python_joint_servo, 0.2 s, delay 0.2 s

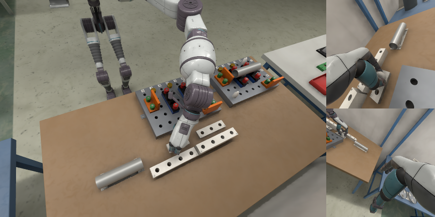R joints 92 89 -28 131 -95 86 -139, 542 -404 316, 0 0 -100, 100 0 0, 119, tips 21 -14 152, 30 130 154, 6 130 155. L joints 121 26 -99 53 108 -44 -20, 1021 134 40, 3 -3 -100, -76 64 -4, 8, tips 21 -37 153, 24 -76 155, 9 -54 91. Torso joints 352. Base. Camera 1169 -41 674, -45 27 -85, 38 92 9
right.servo_j([1.600, 1.553, -0.482, 2.283, -1.650, 1.506, -2.419])
right.gripper.move(0.119)
right.move_thumb(0.021, -0.014, 0.152)
right.move_index(0.030, 0.130, 0.154)
right.move_middle(0.006, 0.130, 0.155)
left.servo_j([2.120, 0.458, -1.734, 0.919, 1.885, -0.766, -0.353])
left.gripper.move(0.008)
left.move_thumb(0.021, -0.037, 0.153)
left.move_index(0.024, -0.076, 0.155)
left.move_middle(0.009, -0.054, 0.091)
torso.move(0.352)
base.move(0.000, 0.000, 0.000)

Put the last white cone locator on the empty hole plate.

right.servo_j([1.600, 1.554, -0.482, 2.283, -1.649, 1.505, -2.419])
left.servo_j([2.134, 0.461, -1.728, 0.926, 1.880, -0.781, -0.344])
left.gripper.move(0.000)
left.move_thumb(0.024, -0.055, 0.148)
left.move_index(0.026, -0.058, 0.149)
left.move_middle(0.009, -0.054, 0.086)
